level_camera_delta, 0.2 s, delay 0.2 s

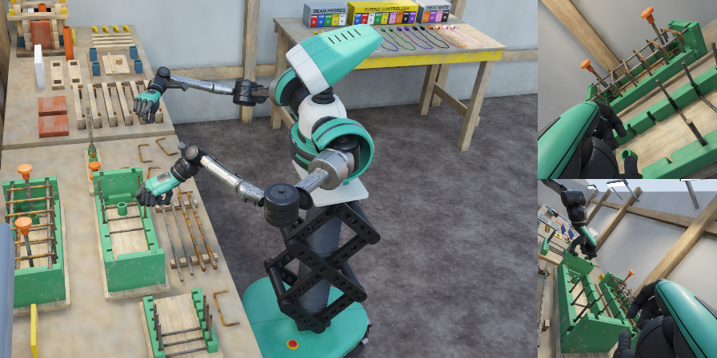R -362 1044 1888, -12 82 -56, -17 -57 -80, 9, tips 18 30 106, 18 64 108, 6 43 74, -10 40 66, -21 39 60. L -279 1107 1482, -17 98 -3, 92 18 34, 16, tips 17 -25 106, 17 -68 108, 6 -44 75, -10 -40 66, -21 -39 59. Base. Camera 1284, 4 55 83, 100 -7 0

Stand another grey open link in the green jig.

R500500500500500500499t500500500i500500500m500500500r500500500l500500500 L549499410499501500499t500500500i500500500m500500500r500500500l500500500 B500500500
